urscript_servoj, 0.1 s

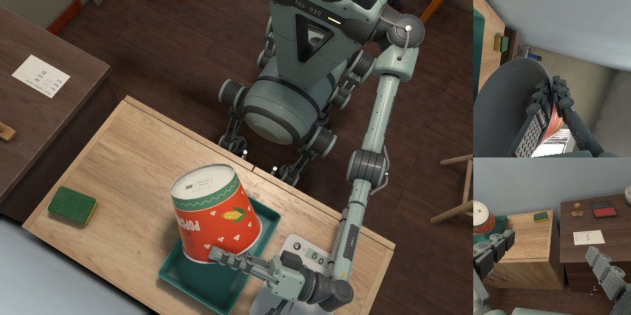R joints 12 75 59 122 94 -98 -139, 410 -430 294, 88 14 -45, -4 -93 -37, 116. L joints 69 14 -9 40 -68 80 46, 779 93 191, 20 -96 18, 44 25 86, 5. Torso joints 199. Camera 877 129 959, -34 -13 -93, -50 87 6
servoj([0.2143, 1.3145, 1.0256, 2.1281, 1.6341, -1.7129, -2.4181]) # right
rq_move(0) # right
servoj([1.2081, 0.2407, -0.1590, 0.7031, -1.1911, 1.4032, 0.8113]) # left
rq_move(243) # left
set_torso([0.199])

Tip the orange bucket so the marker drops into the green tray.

servoj([1.2183, 0.2329, -0.1340, 0.6000, -1.1475, 1.4158, 0.8507]) # left
rq_move(255) # left
